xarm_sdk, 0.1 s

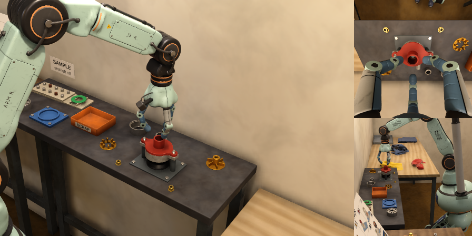R 465 -62 134, -1 -1 -100, 29 96 -1, 48, tips 0 -32 147, 27 16 146, -28 16 146. Base. Camera -273 -872 855, 60 60 -53, 73 -68 5
arm.set_servo_cartesian([465.2, -61.7, 134.2, -179.5, -0.4, 162.9])
arm.set_gripper_position(286)
arm.move_thumb(0.0, -31.9, 146.6)
arm.move_index(27.4, 15.9, 146.4)
arm.move_middle(-27.9, 16.0, 146.4)
base.move(0.0, 0.0, 0.0)

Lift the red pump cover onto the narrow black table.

arm.set_servo_cartesian([465.2, -62.2, 115.9, -179.5, -0.2, 162.6])
arm.set_gripper_position(291)
arm.move_thumb(0.0, -32.3, 146.3)
arm.move_index(27.8, 16.3, 146.0)
arm.move_middle(-28.0, 16.0, 146.3)
base.move(-0.2, 0.1, 0.0)
